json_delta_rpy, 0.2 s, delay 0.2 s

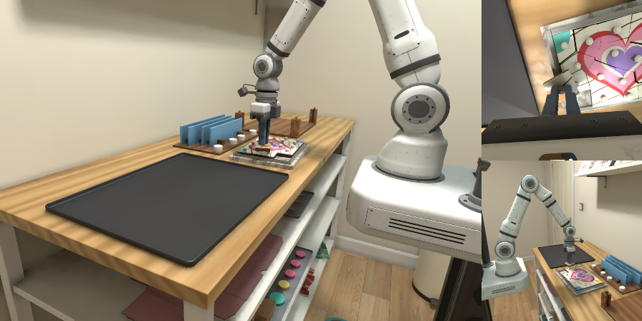R 465 -36 957, 0 0 -100, -6 -100 0, 11. Base. Camera 107 847 1200, 42 -85 -31, -89 -45 4

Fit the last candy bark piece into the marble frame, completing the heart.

{"arm": {"position": {"x": -15.0, "y": -9.7, "z": -2.7}, "rotation": {"roll": -0.1, "pitch": -0.1, "yaw": -3.5}, "grip": 0.00}}
